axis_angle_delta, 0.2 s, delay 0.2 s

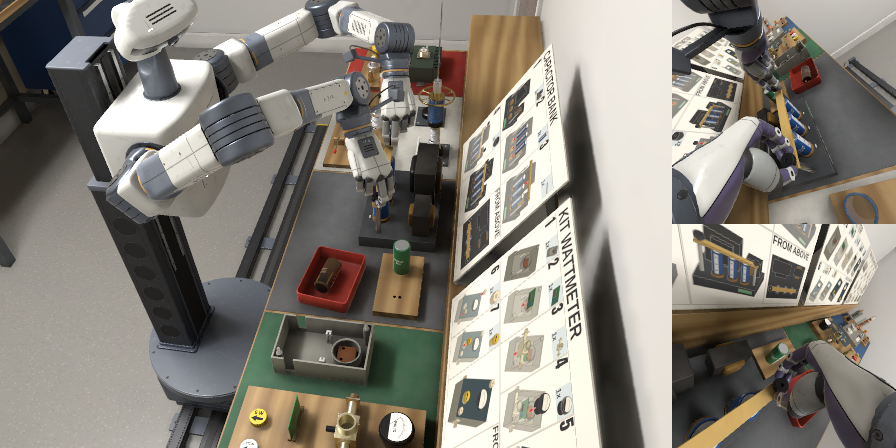R 524 -82 142, 0 1 -100, 54 -84 -1, 15, tips 10 31 124, 24 59 125, 7 63 126, -11 43 56, -22 42 51. L 524 121 142, 0 1 -100, -17 98 1, 15, tips 17 -31 124, 24 -61 125, 6 -60 125, -10 -43 56, -22 -42 51. Base. Camera 673 -1025 986, -18 70 -69, 98 19 -7

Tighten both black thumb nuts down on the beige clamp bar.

right position: 0.0 -0.1 0.1; rotation: -0.04 0.01 -1.00 13.0; gripper: 0.0; thumb: 1.5 2.5 -0.9; index: -0.3 -1.0 -0.4; middle: -0.1 -1.4 -0.6; ring: 0.0 0.0 0.0; little: 0.0 0.0 0.0
left position: -0.1 -0.2 0.1; rotation: -0.04 0.01 -1.00 13.0; gripper: 0.1; thumb: -0.1 -2.4 -0.9; index: -0.2 1.2 -0.5; middle: -0.1 0.8 -0.4; ring: 0.0 0.0 0.0; little: 0.0 0.0 0.0
base: 0.0 0.0 0.0
